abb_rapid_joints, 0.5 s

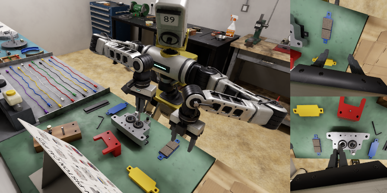R joints 111 -2 -89 87 -69 91 75, 351 94 185, 0 -1 -100, 25 -97 1, 6. L joints 94 75 -77 121 99 -103 48, 349 310 146, 0 0 -100, -1 100 0, 62. Torso joints 361. Base. Camera 809 505 664, -63 -54 -56, -67 74 6
T_ROB_R: MoveAbsJ [111.0,-1.9,-89.4,86.9,-69.3,91.4,74.8], vmax, fine, tool0;
T_ROB_R: g_MoveTo 6.4;
T_ROB_L: MoveAbsJ [93.8,74.6,-77.5,121.3,99.4,-103.3,48.4], vmax, fine, tool0;
T_ROB_L: g_MoveTo 61.7;
Set_torso [361.3];
Set_base [0.0,0.0,0.0];

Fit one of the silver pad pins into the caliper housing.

T_ROB_R: MoveAbsJ [108.9,-4.8,-93.0,89.3,-71.1,85.7,78.1], vmax, fine, tool0;
T_ROB_R: g_MoveTo 0.3;
T_ROB_L: MoveAbsJ [93.9,74.6,-77.4,121.3,99.6,-103.5,48.4], vmax, fine, tool0;
Set_torso [360.2];
